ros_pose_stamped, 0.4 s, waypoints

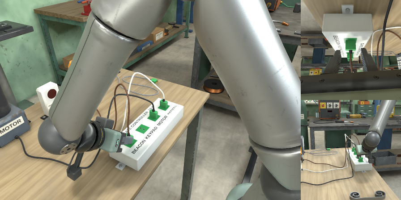R 441 -15 97, 2 -75 -66, 100 8 -6, 43. Base. Camera 120 324 535, 45 -69 -56, -84 -54 -2
pose: {position: {x: 0.4413, y: -0.0147, z: 0.0967}, orientation: {x: 0.611, y: 0.677, z: -0.297, w: 0.282}}
gripper: {position: 0.0428}
base: {forward: 0.0000, left: 0.0000, turn_left: 0.000}

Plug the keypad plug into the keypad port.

pose: {position: {x: 0.4424, y: 0.0191, z: 0.1820}, orientation: {x: 0.523, y: 0.801, z: -0.249, w: 0.153}}
base: {forward: 0.0000, left: -0.0001, turn_left: 0.000}
